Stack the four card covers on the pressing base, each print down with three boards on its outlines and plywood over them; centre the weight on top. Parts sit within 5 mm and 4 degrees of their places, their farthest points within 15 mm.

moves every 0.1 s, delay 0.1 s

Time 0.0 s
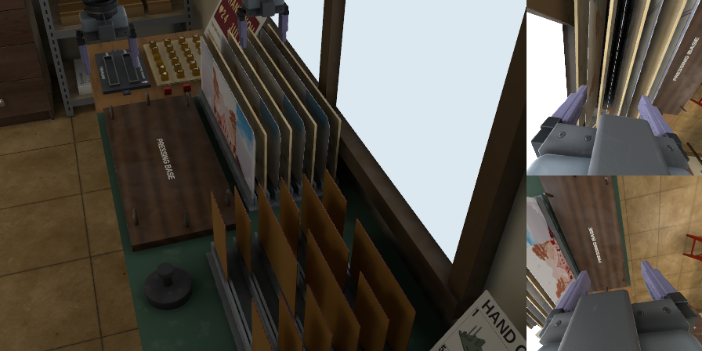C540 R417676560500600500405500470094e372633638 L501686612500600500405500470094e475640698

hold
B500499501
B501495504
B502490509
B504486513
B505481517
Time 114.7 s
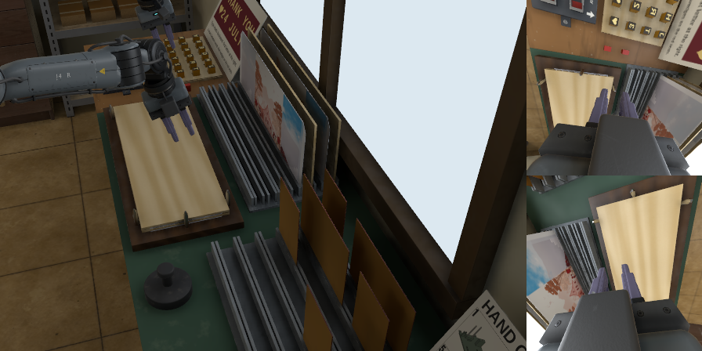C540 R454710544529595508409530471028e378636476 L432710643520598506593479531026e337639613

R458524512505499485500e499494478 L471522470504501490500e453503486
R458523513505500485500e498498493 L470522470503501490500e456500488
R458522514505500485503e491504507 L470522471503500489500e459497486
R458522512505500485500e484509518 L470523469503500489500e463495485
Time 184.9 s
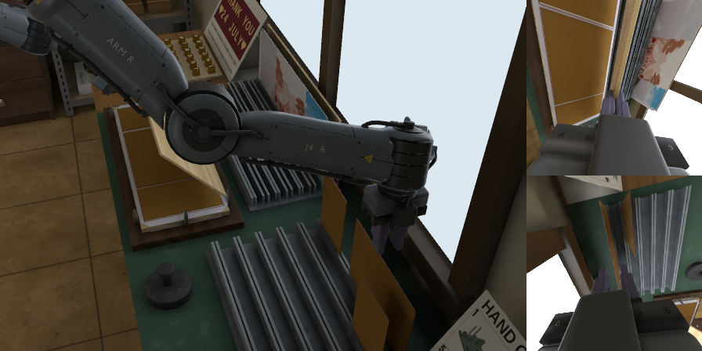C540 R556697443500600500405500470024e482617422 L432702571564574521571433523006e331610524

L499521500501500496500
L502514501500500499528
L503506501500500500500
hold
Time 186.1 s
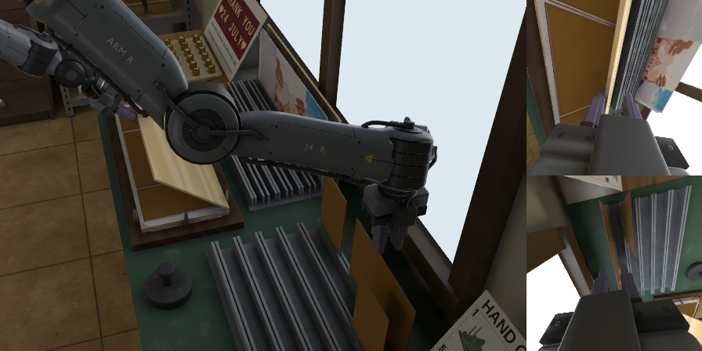C540 R556697443500600500405500470024e482617422 L430715570567571521567429522034e334614527

L482528494
L484528495
L487527496
L490526497
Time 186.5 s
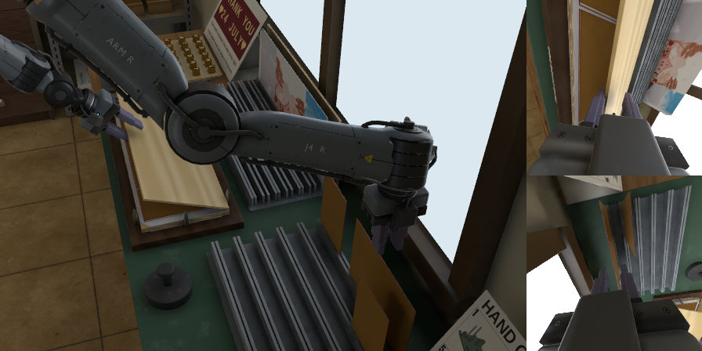C540 R556697443500600500405500470024e482617422 L422727567567571522567429521034e336617529

L493523497
L494518498
L491512497
L488504496
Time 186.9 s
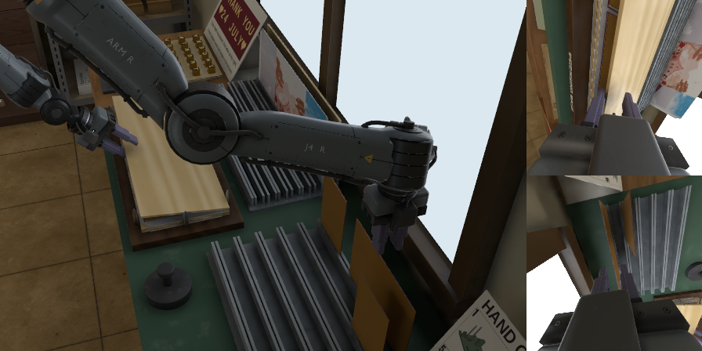C540 R556697443500600500405500470024e482617422 L418737566568570522567429521034e340621532

L487492496
L490481497
L496470500499500502500
L505464502499500504500
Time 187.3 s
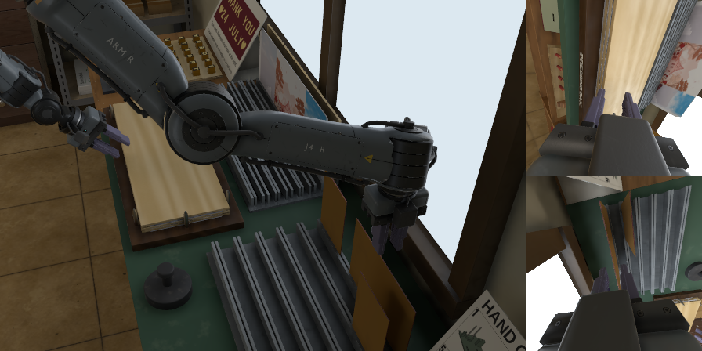C540 R556697443500600500405500470024e482617422 L413734564567571522567429521034e336617530

L519467508498500508500
L533474513496500512500
L541476517495500514500e512513505
L542477517495500515500e518520509
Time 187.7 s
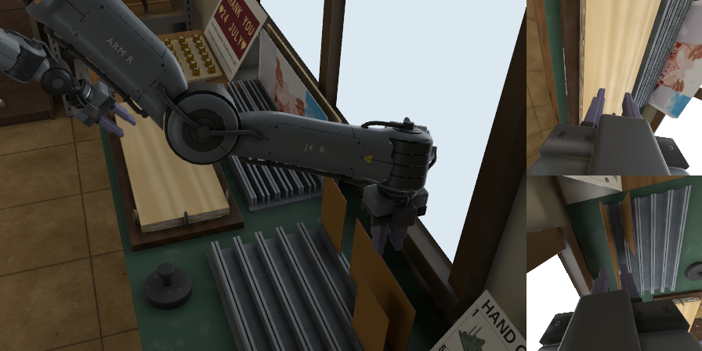C540 R556697443500600500405500470024e482617422 L421720568558579519575439524034e333613526

L541477516495500515500e526526511
L542477516495500516500e533530514
L541477517495500516500e540532520
L541477517495500515500
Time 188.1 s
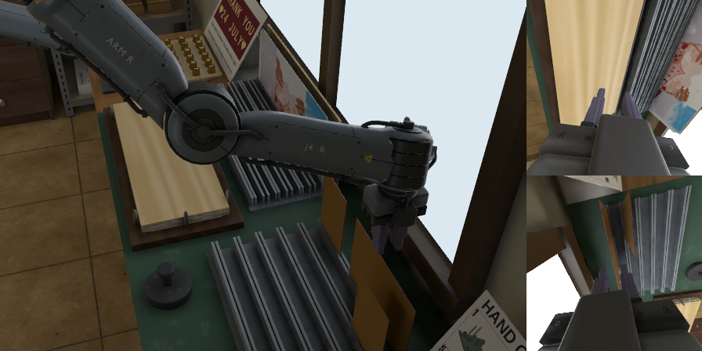C540 R556697443500600500405500470024e482617422 L440709575538592512587460528034e344624531

L542480517496500514500
L544483517496500513497
L546486518497500511500
L548490518498500508496
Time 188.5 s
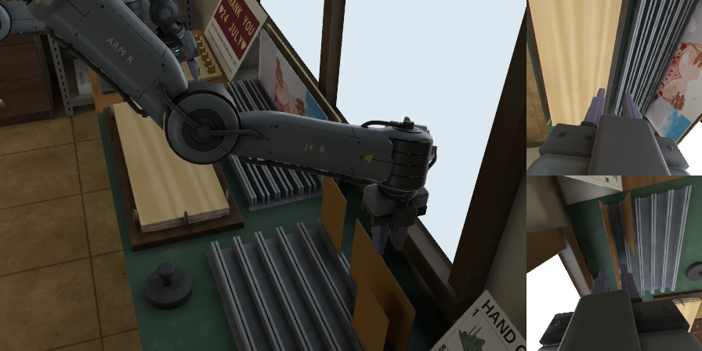C540 R556697443500600500405500470024e482617422 L459700583518598506593481530034e366637544

L548495520498500506500
L549497520498500504496
L550498519499499503500
L550499520499499503500
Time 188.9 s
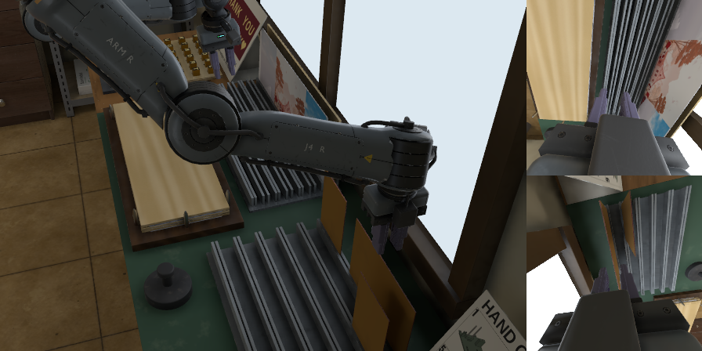C540 R556697443500600500405500470024e482617422 L480697592508600502595491530027e392640557

L550499520499500503500
L550498519499500503496
L548498518499500502500
L544498517500500502500
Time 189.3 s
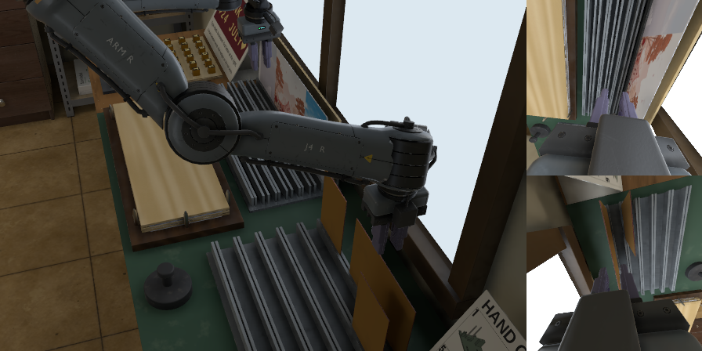C540 R556697443500600500405500470024e482617422 L503697601503600501595497531023e417635567

L532499513500500502500
L521500509
L509501504
L503500501500500500500
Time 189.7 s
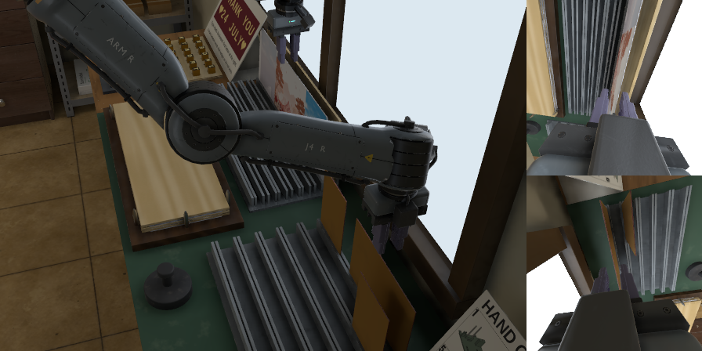C540 R556697443500600500405500470024e482617422 L518696607500600500595500532023e435624574

hold
hold
R500505501 L499506499
R500512502 L499512499
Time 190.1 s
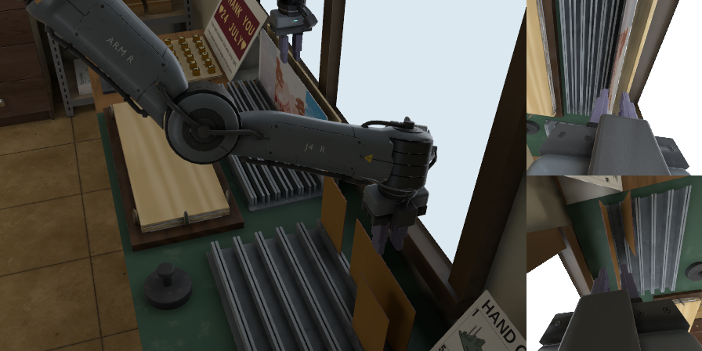C540 R556697443500600500405500470024e482617422 L519696608500600500595500532023e436623574

R500520502 L500516500
R501525502500499500500 L501518501
R501525502 L500517500
R501522501500500500500 L499513500
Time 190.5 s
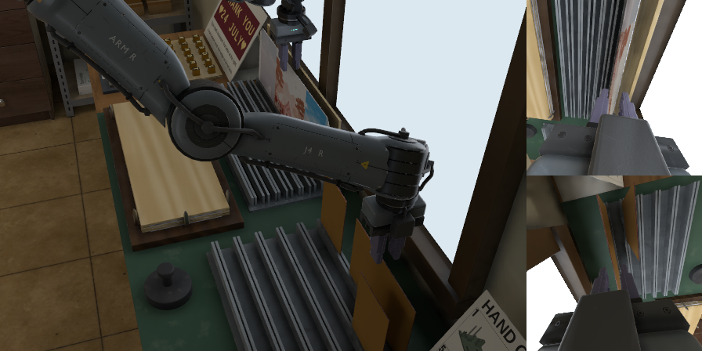C540 R556705444500600500405500470024e483616424 L519703607500600500595500532023e438622575

R500518500 L500507500
R500513501
R500507501
hold
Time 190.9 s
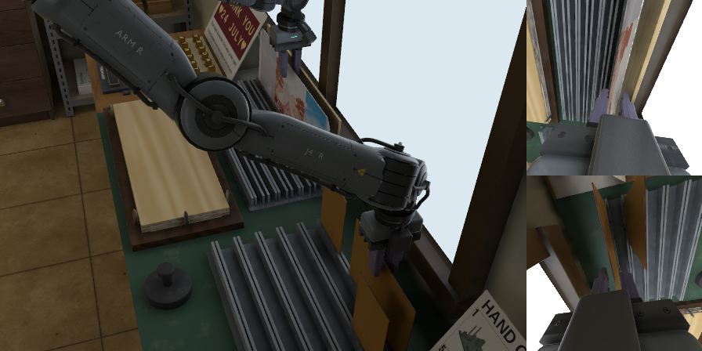C540 R556713444500600500405500470024e485615427 L518707608500600500595500532023e440621575

hold
R500500499500500500476 L500500500500500500477
hold
hold
hold
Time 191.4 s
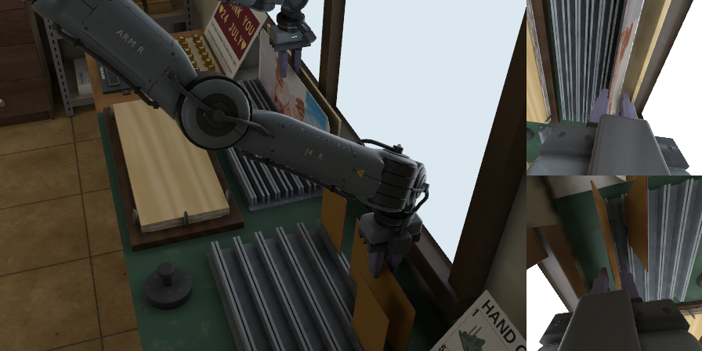C540 R556714444500600500405500469020e485615427 L518707607500600500595500532021e439621575

hold
hold
R499500500 L500499500
R500496501 L500495500
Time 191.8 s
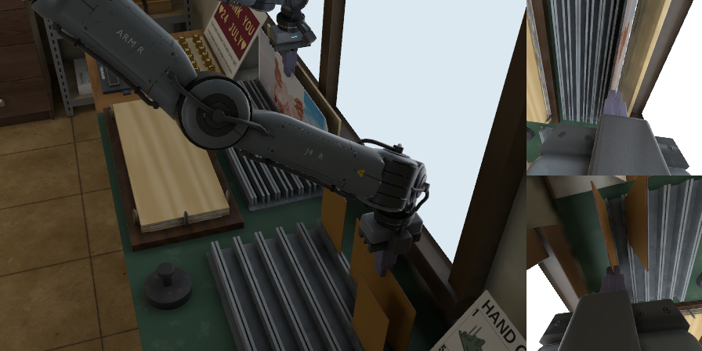C540 R556713444500600500405500469001e485615427 L518707607500600500595500531000e439621575

R500490501 L500489500
R500481500 L501482500
R500477500 L501477500
R500480500 L500480500
